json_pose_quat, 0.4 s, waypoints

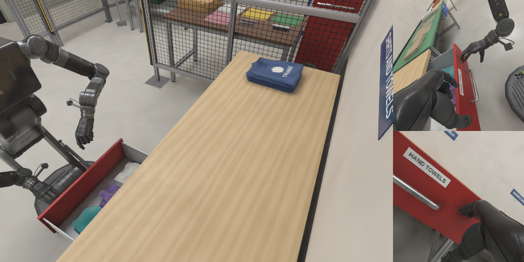R 330 -178 670, 64 0 -77, 77 0 64, 96, tips 15 -12 123, 21 105 125, 4 105 126, -13 107 122, -28 103 103. L 331 83 854, 0 0 -100, -26 97 0, 46, tips 15 -5 124, 15 -88 125, 6 -44 74, -10 -40 66, -21 -39 60. Base. Camera 1205 -363 1761, -33 61 -72, 88 47 0
{"right": {"position": [0.330, -0.178, 0.670], "rotation": [0.242, 0.665, 0.664, 0.242], "gripper": 0.096, "thumb": [0.015, -0.012, 0.123], "index": [0.021, 0.105, 0.125], "middle": [0.004, 0.105, 0.126], "ring": [-0.013, 0.107, 0.122], "little": [-0.028, 0.103, 0.103]}, "left": {"position": [0.331, 0.083, 0.854], "rotation": [0.002, 0.132, -0.991, 0.002], "gripper": 0.046, "thumb": [0.015, -0.005, 0.124], "index": [0.015, -0.088, 0.125], "middle": [0.006, -0.044, 0.074], "ring": [-0.010, -0.040, 0.066], "little": [-0.021, -0.039, 0.060]}, "base": [0.000, 0.000, 0.000]}

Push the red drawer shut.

{"right": {"position": [0.366, -0.178, 0.671], "rotation": [0.241, 0.665, 0.664, 0.241], "index": [0.021, 0.107, 0.124], "middle": [0.004, 0.109, 0.124], "little": [-0.028, 0.104, 0.102]}, "left": {"position": [0.332, 0.083, 0.854], "middle": [0.006, -0.044, 0.075], "ring": [-0.010, -0.040, 0.067]}}
